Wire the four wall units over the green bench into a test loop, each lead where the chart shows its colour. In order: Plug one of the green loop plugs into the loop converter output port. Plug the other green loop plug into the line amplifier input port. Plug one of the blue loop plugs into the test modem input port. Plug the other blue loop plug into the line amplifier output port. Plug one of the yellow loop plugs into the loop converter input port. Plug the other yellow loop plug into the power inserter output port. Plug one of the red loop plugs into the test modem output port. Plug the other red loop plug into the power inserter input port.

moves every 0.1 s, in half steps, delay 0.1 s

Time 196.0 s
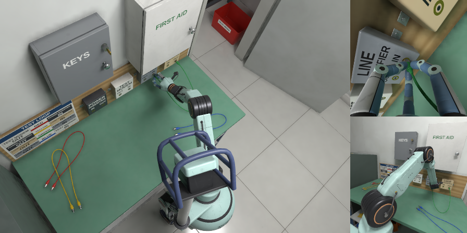C562 R521887515440537570524593471008t500489645i511507646m489507646e570797416

R502498498t500521487i471483477m527484479
Rt500519489i474485481m525486482
Rt500520488i473484479m526485481
Rt500523486i470483476m529484478
Rt500519489i475486482m524487483
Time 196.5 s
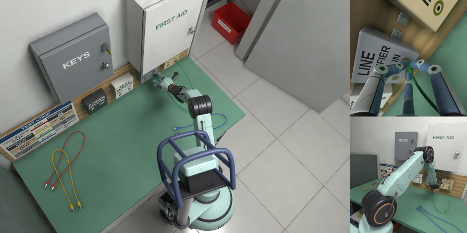C562 R521887515440537570524593471009t500488646i511506646m489506646e570797416

R500498500t500507497i491495496m509495496
R498498502t500499500i501501500m499501500
Rt500497500i503502500m497502500
R498498502t500495499i504502499m496502499
R502492498t500488500i509505499m491505500
R508482492t500490501
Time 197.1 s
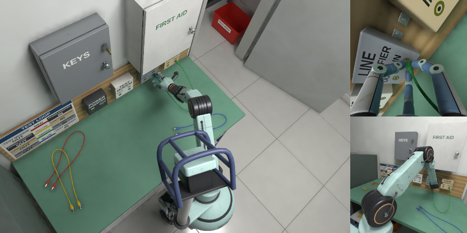C562 R521886515440537570524593471020t500482646i516509646m484509646e570796416

R515474483502502500500m495503501
R521470475i502501501
R527466467498504500500
R532464461498504498500
R532468461498504498500
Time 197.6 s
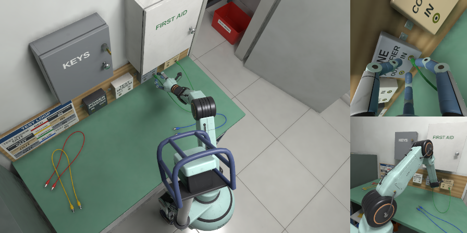C562 R528877507442537572523593471033t500476647i521513647m479512647e573787408

R529476467498504498500
R521482475
R515488483498502500500
R510494490
R504496494
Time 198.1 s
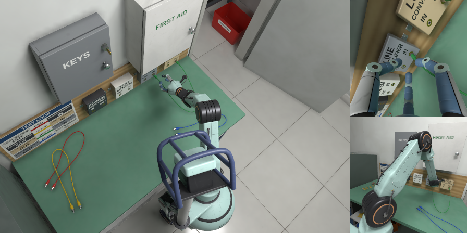C562 R533873501444539573523592469033t500476647i521512647m479512647e576781401

hold
R500500500
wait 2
B497502500
B487509500
B475517500
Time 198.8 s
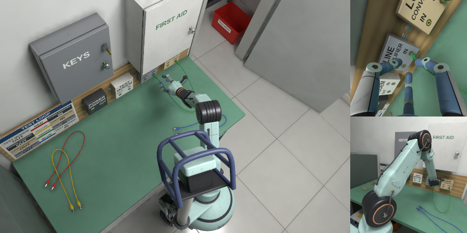C562 R533874499444539573523592468033t500476647i521512647m479512647e576781399

B466524500
B462527500
B466523500
B476516500
B489508500
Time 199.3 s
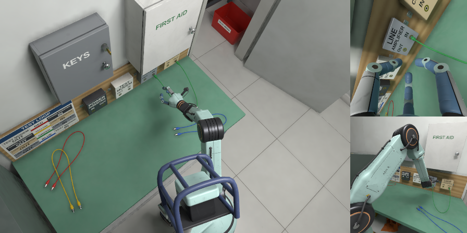C562 R535872476444539573523592469033t500476647i521512647m479512647e577781378

hold
hold
hold
hold
hold
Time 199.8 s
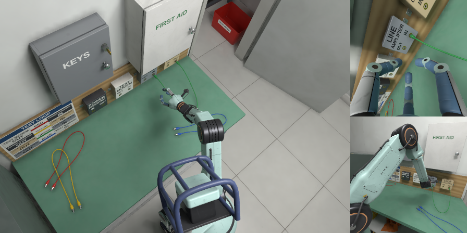C562 R534873477444539573523592469033t500476647i521512647m479512647e577781377

hold
hold
R504496498504494498500t500503499i497498499m503498499
R508492494506488494500t500508497i490494496m509494496
R516492487508482490500t500504499i495497498m505497498
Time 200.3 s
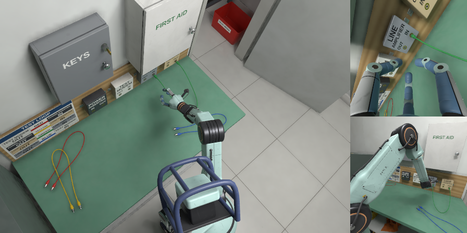C562 R535872476442538571526592472027t500478646i518511646m482511646e578781377

R525496479508476488500t500508497i490494495m510494495
R545504464505472484500t500496502i505503502m496503502
R560512450503470482500t500496502m495503503
R572524439499470482500
R575532435495470484500
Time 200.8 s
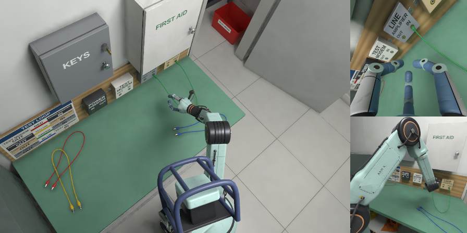C562 R548874464431545557545588485027t500478647i518511646m482510646e586778375

R575538435491472486500
R575544435489474486500
R573550435487472486500
R569552435486470489500
R562554441484468491500
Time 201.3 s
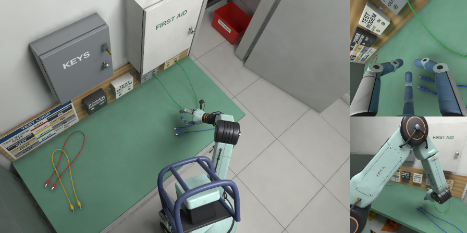C562 R568886446426558534558581491029t500478647i520512646m481511647e596780378

R552556450484466491500
R536554461486464493500
R523552467488462494500
R509544480492464494500
R501540486494466494500
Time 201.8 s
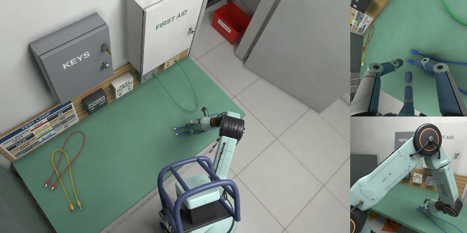C562 R576900435424564502564576502029t500478647i520512646m481511647e603789388

R498532492496472494500
R494522496496478496500
R494514498498484498500
R496510498500490498500
hold
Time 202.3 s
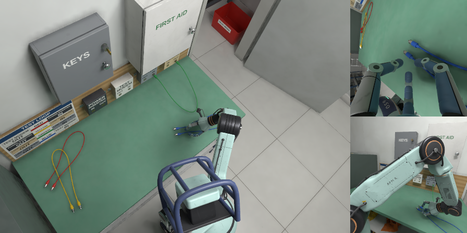C562 R576906433427567486565575513029t500478647i520512646m481511647e603795393

R498502500
R500500500498500500500
R500500500
hold
hold
R484504499502496500500
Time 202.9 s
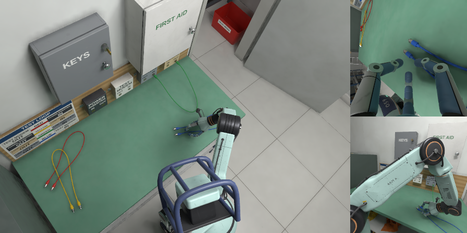C562 R575906433427567485566575512029t500478647i520512646m481511647e603795394

R468508497502494500500
R458514496500492500500
R458518494500490500500
R464522495500490500500
R472526495500492500500
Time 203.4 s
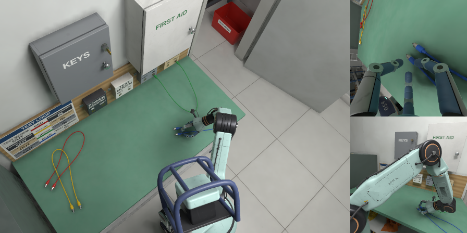C562 R566910432428567481564574518029t500478647i520512646m481511647e597798396

R484528497
R494528498
R498530500
R500530500
R498532498m499505501
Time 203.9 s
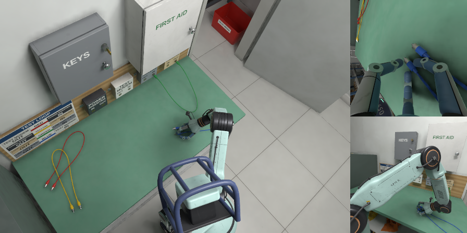C562 R564916431429567479564575519025t500478647i519506645m481505645e596802399

R496534498t500505500i497506503m504506503
R492530498i497509504m503509504
Rt500501499i497511504m503511504
Rt500501499i501514504m504511504
Rm505511504
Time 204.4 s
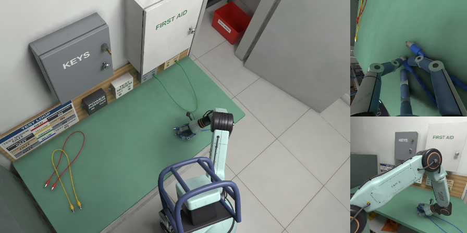C562 R565918432428566479563575520022t500477647i517496643m484496643e597804400

hold
Rm505511504
Rm505510504
Rm505510503
Rt500504499i498513504m504511502
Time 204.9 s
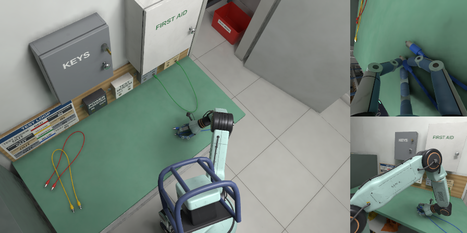C562 R564919432428566480563575520020t500476647i517496642m489493644e597804400

Rt500508497i494510502m507509499
Ri493510502m508508499
hold
R492510498t500508497i493510501
R492500498t500509497i492509501m509507499
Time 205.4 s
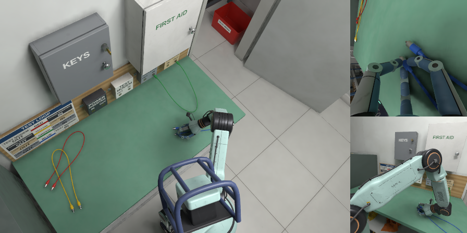C562 R564918432428566480563575520018t500478646i516497642m490495644e597803400

R492484498t500509497i491508500m510505498
R494470498t500508497i490505499m511503496
R498464498i490501497m512500495
R502468500i490498496
R502476500t500501500
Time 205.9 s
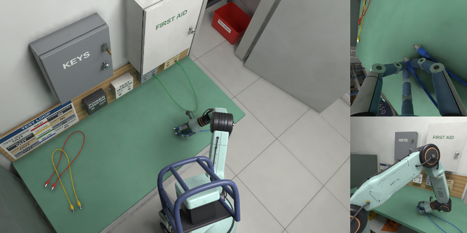C562 R563911431429567479564574519010t500487643i516505646m491499645e596798397

R500484500
R500492500
hold
hold
hold
R498492500500506498500
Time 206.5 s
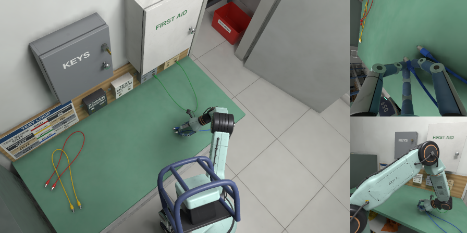C562 R563909431429567479564574519010t500488643i516505646m491499645e596797396

R498482500500514498500
R494472500498520498500
R486466505498526496500
R472460513500530496500
R457456520502532496500
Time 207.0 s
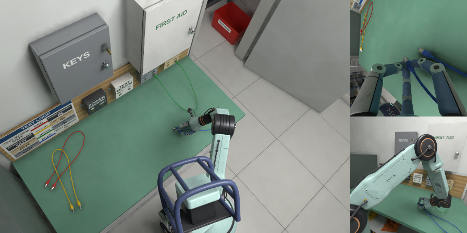C562 R561903433428569491568573507009t500488643i516505646m491499645e593788388

R439454528502534498500
R425456537502532500500
R416464545500530502500
R412470548500528504500
R410476548500524506500
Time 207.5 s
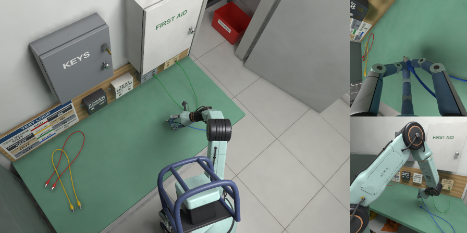C562 R542892443429569513568572487009t500488643i516506646m491499645e583781379

R412480548500522508500
R410484552498524508500
R408486554496524510500
R412490552496524512500
R410492556495528514500
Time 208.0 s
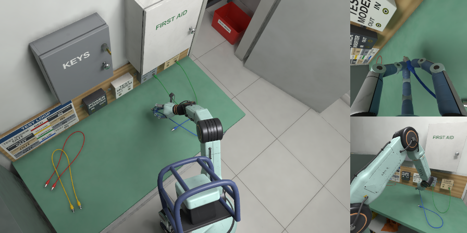C562 R518887457429565527558576471009t500488643i516506646m491499645e573785381

R412496556493530514500
R418498555493530514500
R430500553493528514500
R442504546493526514500
R457504536492522512500
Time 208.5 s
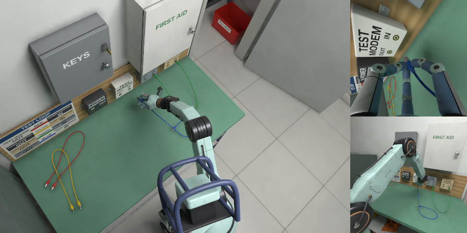C562 R496885472430558541538579452009t500488643i516506646m491499645e563793385

R469504527494518508500
R481504519496512506500
R488504512498508504500
R494502508498504502500
R498500504500502500500
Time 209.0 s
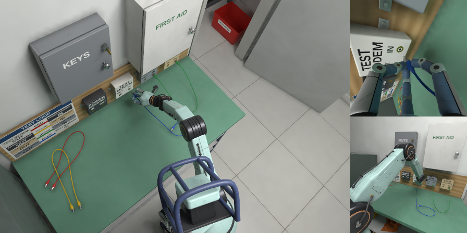C562 R490886477432556547527579444009t500488643i516506646m491499645e560796387

R500500500500502500500
hold
hold
hold
R496500508i488497494m512499494
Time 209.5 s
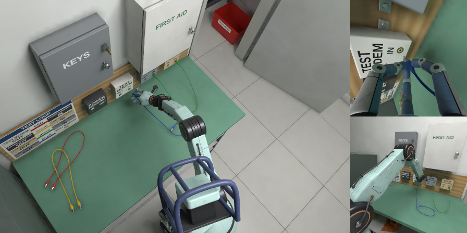C562 R490886478432556547526579444009t500488643i516506646m491499645e560796387

R490500512t500501499
R489502514
R489498514
R490498512t500501500
R490500510
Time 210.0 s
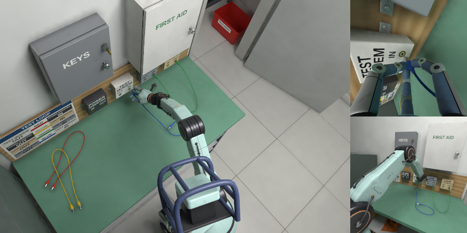C562 R487886481432556547526579444009t500488643i516506645m491499645e559799389

R492502508
R494500508
R496498506
hold
hold
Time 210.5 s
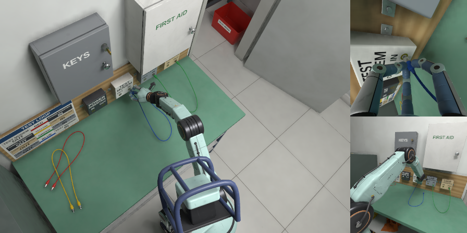C562 R486886483432556547526579444009t500488643i515506645m491499645e558800390

hold
hold
hold
hold
hold
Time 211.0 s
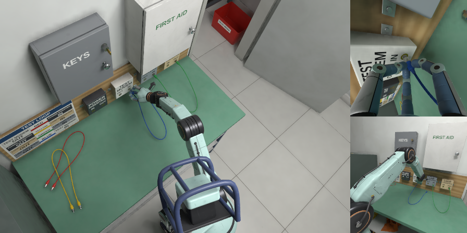C562 R486886483432556547526579444009t500488643i515506645m491499645e558800390

hold
hold
hold
hold
hold
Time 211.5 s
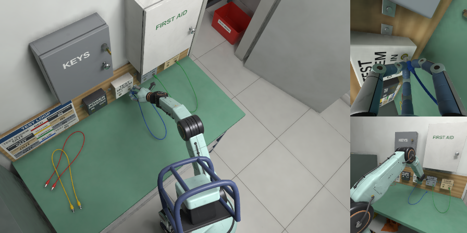C562 R486886483432556547526579444009t500488643i515506645m491499645e558800390

R496500506
R494500510t500502499i487495494m514498493
R494500510
R492502510
R492502510t500502499
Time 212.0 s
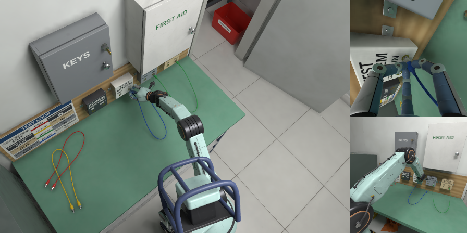C562 R485886484432556547526579444009t500489643i514508645m491499645e558801390

hold
hold
Rm513497493
Rt500498501i492495496m507500496
Rt500492502i500499499m496506500
Rt500488504i506503501m488510502
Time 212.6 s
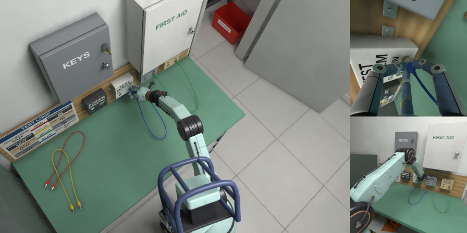C562 R485886484432556547526579444011t500487643i514509645m490499644e558801390

Ri507503501m488511502
Ri507503502m489511503
Ri503502501m496506501
Rt500498501m500503501
R500500500502500502500t500498501i499500500
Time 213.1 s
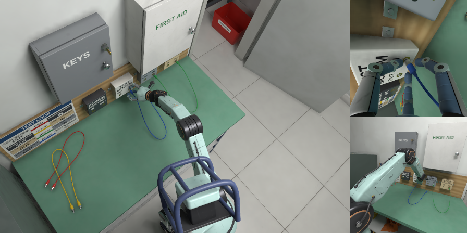C562 R484886485432556547526579444031t500478646i521512647m478512647e558802391

R502504496510504508500t500497501
R506508492520512511500m501499500
R508510490525516513500t500499500
R510512492525518513500
R510508498518514509500
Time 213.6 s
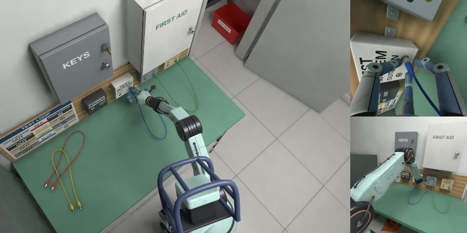C562 R486887483432540562513589456031t500476647i520512647m480512647e556801389

R506504500t500501500
hold
hold
R498502498
Rt500506500i496497500m505497500
R498502498
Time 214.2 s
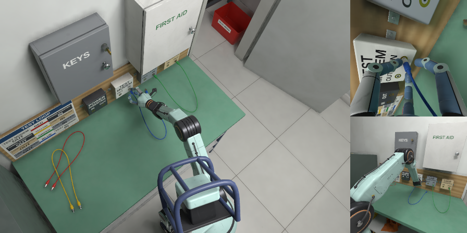C562 R486888483434537565510591459031t500477647i520512647m480511647e555802389

Rt500506500i496497500m505497500
Rt500506500i495497500m506497500
Rt500501500i495498500m505497500
Rt500500499i495498500m506497499
Ri495497500m501499499
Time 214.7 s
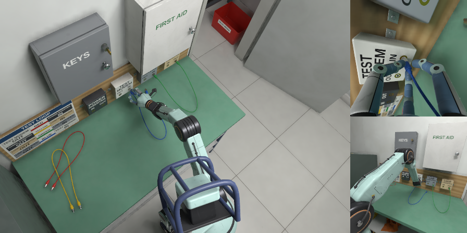C562 R486888482434537565510591459016t500483648i513508647m487508648e555802389

Ri495497500
Rt500501500i499499499m502498499
Rt500508497i492495495m511493495
Rt500513494i486492490m518490490
Rt500513494i485492491
